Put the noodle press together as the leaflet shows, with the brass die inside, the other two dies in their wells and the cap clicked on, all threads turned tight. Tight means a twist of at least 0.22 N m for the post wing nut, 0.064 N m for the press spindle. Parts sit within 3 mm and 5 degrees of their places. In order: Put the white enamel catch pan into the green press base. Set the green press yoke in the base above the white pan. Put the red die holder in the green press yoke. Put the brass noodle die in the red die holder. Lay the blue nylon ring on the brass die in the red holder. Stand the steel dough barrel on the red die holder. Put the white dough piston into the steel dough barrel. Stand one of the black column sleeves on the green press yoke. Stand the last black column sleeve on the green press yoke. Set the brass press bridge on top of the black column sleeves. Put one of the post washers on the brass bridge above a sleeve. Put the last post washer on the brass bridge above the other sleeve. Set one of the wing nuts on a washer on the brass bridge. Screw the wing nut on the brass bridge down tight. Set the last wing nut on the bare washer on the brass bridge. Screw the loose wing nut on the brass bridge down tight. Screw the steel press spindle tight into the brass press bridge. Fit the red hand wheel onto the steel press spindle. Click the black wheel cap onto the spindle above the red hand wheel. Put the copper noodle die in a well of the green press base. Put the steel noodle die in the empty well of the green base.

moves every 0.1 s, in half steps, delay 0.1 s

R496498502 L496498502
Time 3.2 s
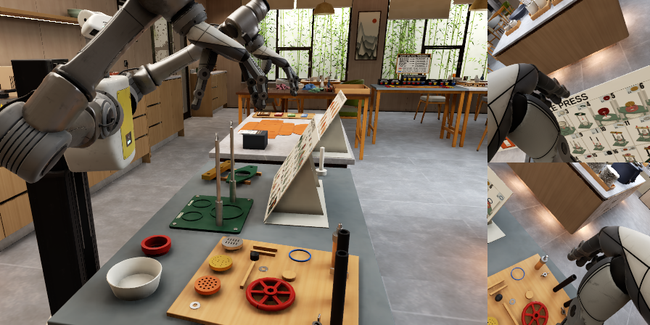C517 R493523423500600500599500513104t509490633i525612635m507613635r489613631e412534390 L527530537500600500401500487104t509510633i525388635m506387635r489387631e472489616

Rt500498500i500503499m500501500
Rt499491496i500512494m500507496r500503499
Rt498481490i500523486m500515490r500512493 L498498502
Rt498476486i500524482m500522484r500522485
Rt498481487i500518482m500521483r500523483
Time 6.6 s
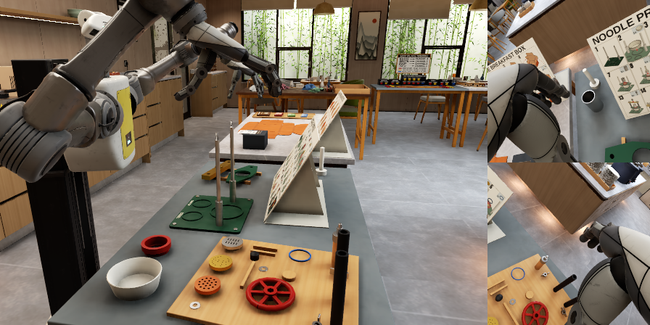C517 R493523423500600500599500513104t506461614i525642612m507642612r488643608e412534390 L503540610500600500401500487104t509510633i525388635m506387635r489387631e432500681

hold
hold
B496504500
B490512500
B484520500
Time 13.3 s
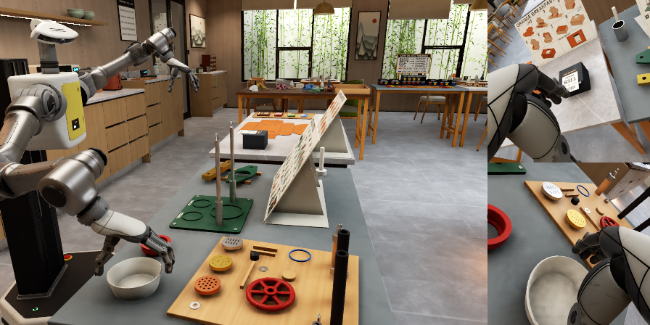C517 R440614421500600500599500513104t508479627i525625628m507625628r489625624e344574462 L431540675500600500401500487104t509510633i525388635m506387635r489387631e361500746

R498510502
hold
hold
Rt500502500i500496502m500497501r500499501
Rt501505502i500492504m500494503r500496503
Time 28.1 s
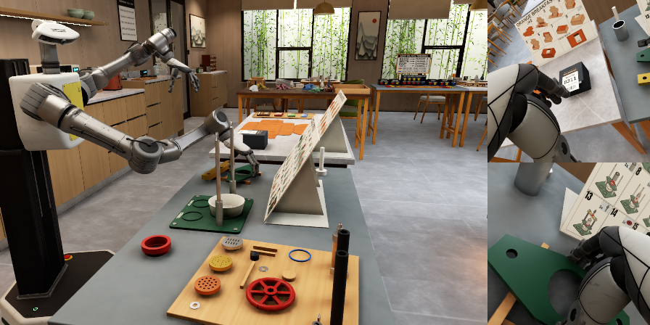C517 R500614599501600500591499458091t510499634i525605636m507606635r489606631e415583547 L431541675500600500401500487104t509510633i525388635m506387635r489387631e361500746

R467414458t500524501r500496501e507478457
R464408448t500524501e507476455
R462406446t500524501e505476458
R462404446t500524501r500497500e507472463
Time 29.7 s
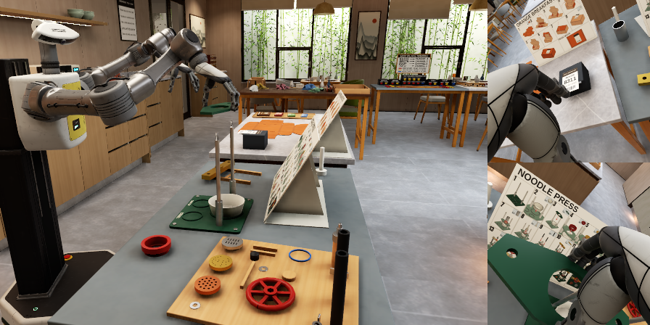C517 R481541551500600500596500472091t510499634i525605636m507606635r489606631e404526491 L431540675500600500401500487104t509510633i525388635m506387635r489387631e361500746

R514494391502486500500t499524501r500495501e446494442
R516504389500492498500t499524501e451500451
R515512395500496498500t499524501e461514463
R513518401t499524500r500496501
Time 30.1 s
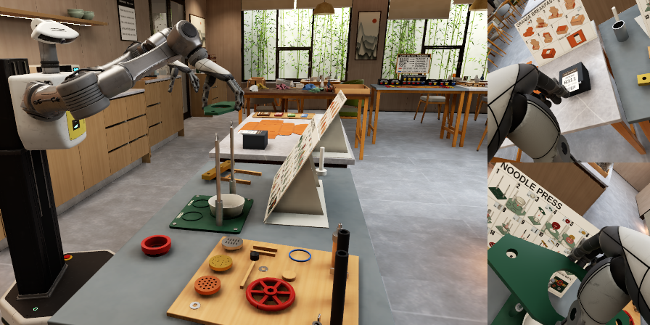C517 R484540527500600500598500481091t510499634i525605636m507606635r489606631e393526480 L431541675500600500401500487104t509510633i525388635m506387635r489387631e361501746

R511524423t499524501
R507526455t499524501r500497500
R503520482t499523501
Rt499524500
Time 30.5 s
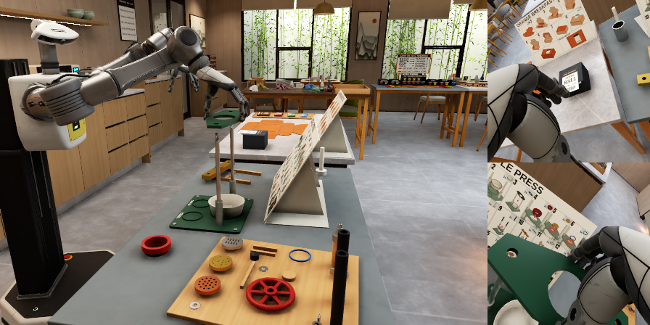C517 R487546513500600501598500481091t510499634i525605636m507606635r489606631e389529476 L431540674500600500401500487104t509510633i525388635m506387635r489387631e361501746

R496498502t499524500r500496501
Rt499523501
Rt499523501
Rt499523501r501497500
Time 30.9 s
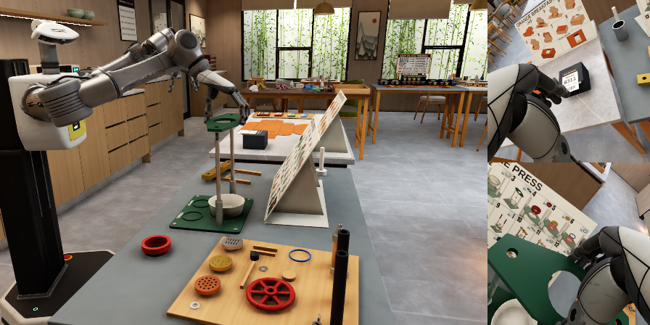C517 R487547512500600501598500481091t510499634i525605636m507606635r489606631e388529476 L431540675500600500401500487104t509510633i525388635m506387635r489387631e361501746

Rt499524501
R496494504t499524501
R496494506t499524501r500496500
Rt499523501
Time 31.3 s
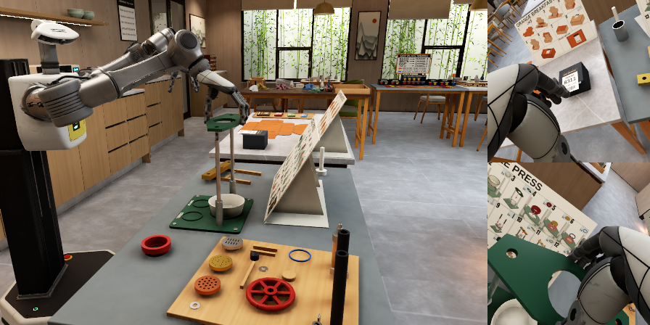C517 R487547513500600501598500481091t510499634i525605636m507606635r490606631e389529476 L431540675500600500401500487104t509510633i525388635m506387635r489387631e361501746

Rt499523501
Rt499524501r500495501
R496498500t499524501
R498506500498500502500t499524501
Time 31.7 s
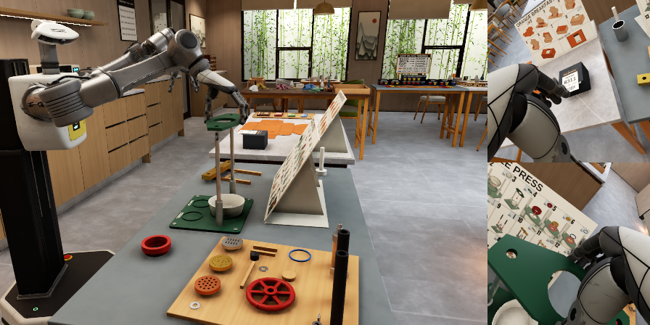C517 R487547513500600501598500481091t510499634i525605636m507606635r489606631e389529476 L431540675500600500401500487104t509510633i525388635m506387635r489387631e361501746

R498516502t499524501r500496501
R498526502t499524501i500488502m499493501
R498530502t499523501r500497500
R496526500t499523500
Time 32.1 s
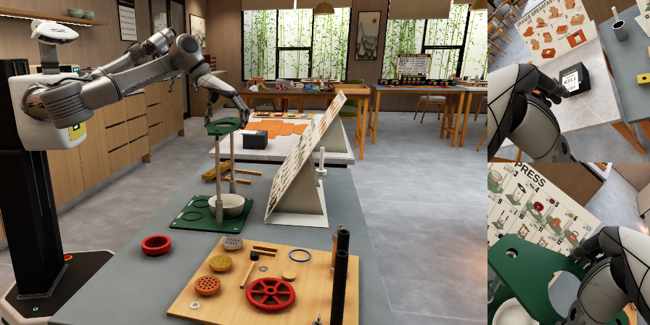C517 R487552513499600500598501481091t510499634i525606636m506606636r489606631e388531476 L431540675500600500401500487104t509510633i525388635m506387635r489387631e361501746

R496518502t498523500
R496508502t498523501r500496501
Rt498523501
Rt498523501
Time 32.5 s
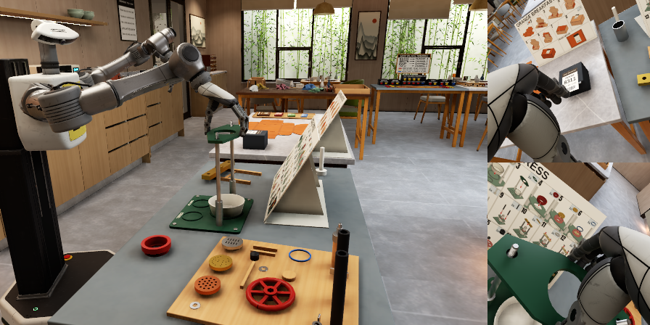C517 R487556513499600500598501481091t510499634i525605636m506606636r489606631e388533475 L431540675500600500401500487104t509510633i525388635m506387635r489387631e361501746

Rt498524501r500497500
R498496500498500500500t498524501
R498504500t498524501
R498512502498500498500t498523501
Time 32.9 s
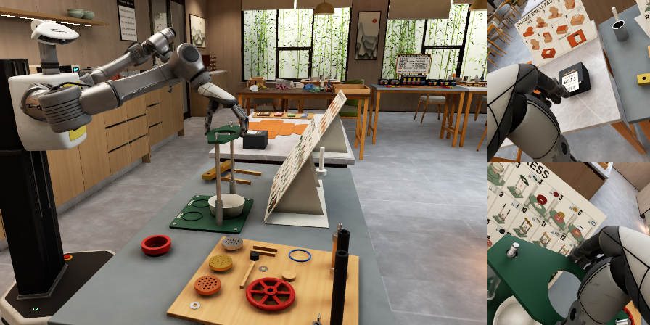C517 R487557513499600499598501481091t510499634i525605636m506606636r489606631e388533475 L431540675500600500401500487104t509510633i525388635m506387635r489387631e361501746

R496520502t498523501r500496501
R496522500t498523501m500493500
R498526500t498523501
R498530502t498524501r500497500
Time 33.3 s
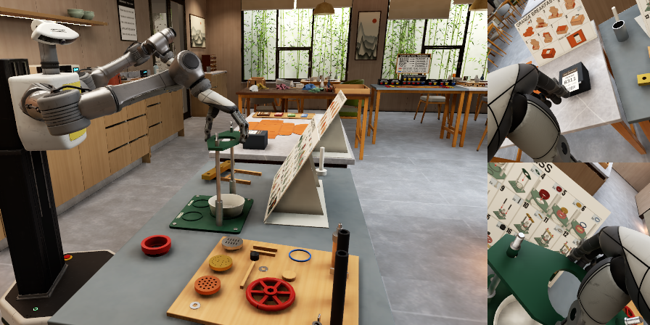C517 R487563513500600499598500481091t510498634i525605636m507606636r489606632e387535475 L431540675500600500401500487104t509510633i525388635m506387635r489387631e361501746

R496534502t498524501
R496536502t498524501
R498540500t498524500
R498542500t498523500r500496500
